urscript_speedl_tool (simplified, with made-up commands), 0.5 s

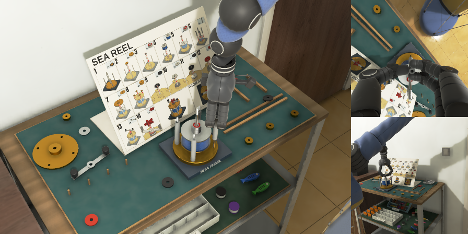R 120 888 849, 0 100 0, -17 0 -99, 0, tips 0 -12 159, 15 8 160, -15 8 160. Base. Camera 1039, 1 72 69, 100 -1 0

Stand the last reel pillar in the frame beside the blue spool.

speedl(in_tool([0.000, -0.001, 0.064, 0.01, 0.00, 0.00]), a=5)
rq_move(255)
set_thumb([0.000, 0.000, 0.000])
set_index([0.000, 0.000, 0.000])
set_middle([0.000, 0.000, 0.000])
set_base([0.000, 0.000, 0.000])
